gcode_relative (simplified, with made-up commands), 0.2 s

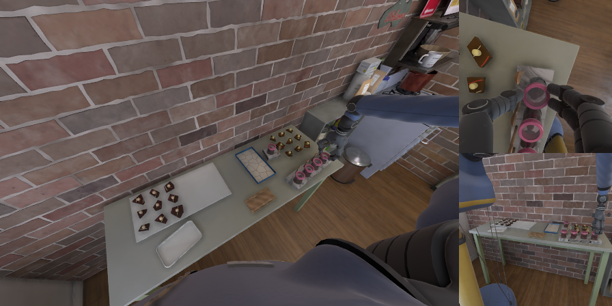R 666 -759 96, 0 0 -100, -87 -49 1, 43, tips 0 -33 176, 15 30 177, -15 34 178. Base. Camera 131 -25 881, 64 -12 -76, -19 -98 -1

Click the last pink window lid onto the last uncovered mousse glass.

G91 G1 X-1.2 Y0.5 Z-4.0 A0.0 B0.0 C0.0 S28.3
